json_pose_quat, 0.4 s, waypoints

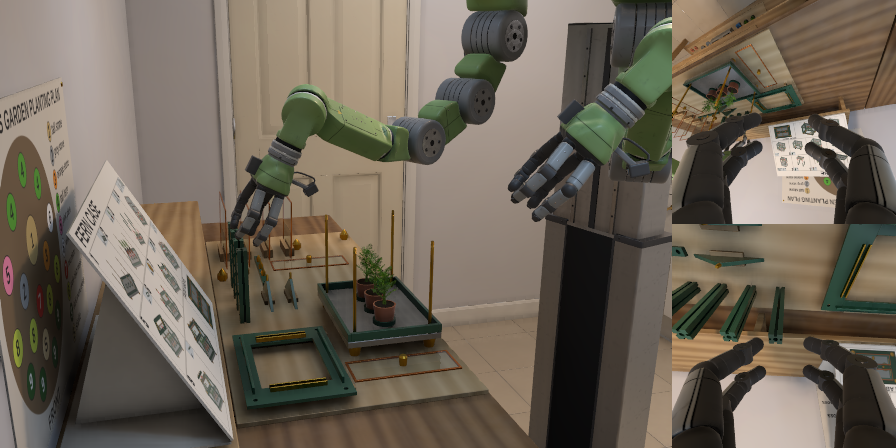R 731 -129 199, 45 -13 -88, 20 98 -4, 44, tips 19 -30 147, 18 30 146, -18 30 146, -18 -30 147. L 499 353 336, 50 -41 -76, 64 77 0, 52, tips 18 34 147, 18 -33 146, -18 -33 146, -18 34 146. Base. Camera 1162 1003 550, -46 -84 -27, -87 48 -1
{"right": {"position": [0.731, -0.129, 0.199], "rotation": [0.238, 0.092, 0.966, -0.042], "gripper": 0.044, "thumb": [0.019, -0.030, 0.147], "index": [0.018, 0.030, 0.146], "middle": [-0.018, 0.030, 0.146], "ring": [-0.018, -0.030, 0.147]}, "left": {"position": [0.499, 0.353, 0.336], "rotation": [0.323, 0.321, 0.883, -0.115], "gripper": 0.052, "thumb": [0.018, 0.034, 0.147], "index": [0.018, -0.033, 0.146], "middle": [-0.018, -0.033, 0.146], "ring": [-0.018, 0.034, 0.146]}, "base": [0.000, 0.000, 0.000]}

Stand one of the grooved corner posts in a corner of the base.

{"right": {"position": [0.750, -0.147, 0.192], "rotation": [0.253, 0.129, 0.958, -0.033], "gripper": 0.045, "middle": [-0.018, 0.031, 0.146]}, "left": {"position": [0.500, 0.353, 0.335], "thumb": [0.018, 0.034, 0.146], "index": [0.018, -0.034, 0.146], "middle": [-0.018, -0.034, 0.146]}}
